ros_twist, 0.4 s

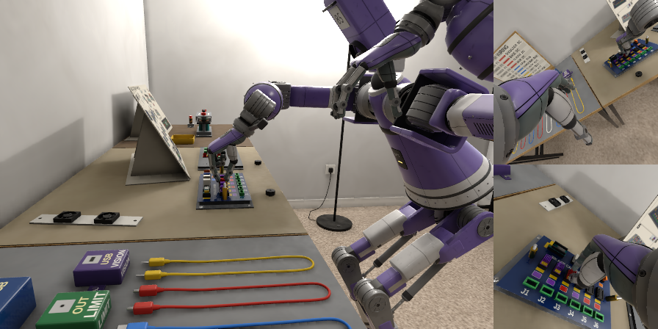R 609 80 46, 0 0 -100, 100 -1 0, 1, tips 15 35 124, 17 56 126, 6 45 63, -10 43 56. L 348 367 259, 0 0 -100, -100 0 0, 96, tips 15 12 123, 21 -106 124, 4 -106 125, -13 -107 122. Base. Camera 633 942 317, -10 -96 -26, -99 10 1

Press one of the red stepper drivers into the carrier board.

right_twist: {linear: {x: 0.000, y: 0.000, z: 0.005}, angular: {x: 0.00, y: 0.00, z: 0.00}}
right_gripper: {position: 0.002}
right_thumb: {thumb_x: -0.010, thumb_y: -0.072, thumb_z: 0.029}
right_index: {index_x: -0.012, index_y: 0.072, index_z: 0.034}
right_middle: {middle_x: 0.000, middle_y: 0.000, middle_z: 0.000}
right_ring: {ring_x: 0.000, ring_y: 0.000, ring_z: 0.000}
left_twist: {linear: {x: 0.000, y: 0.000, z: 0.000}, angular: {x: 0.00, y: 0.00, z: 0.00}}
left_gripper: {position: 0.096}
left_thumb: {thumb_x: 0.000, thumb_y: 0.000, thumb_z: 0.000}
left_index: {index_x: 0.000, index_y: 0.000, index_z: 0.000}
left_middle: {middle_x: 0.000, middle_y: 0.000, middle_z: 0.000}
left_ring: {ring_x: 0.000, ring_y: 0.000, ring_z: 0.000}
cmd_vel: {linear: {x: 0.000, y: 0.000}, angular: {z: 0.000}}
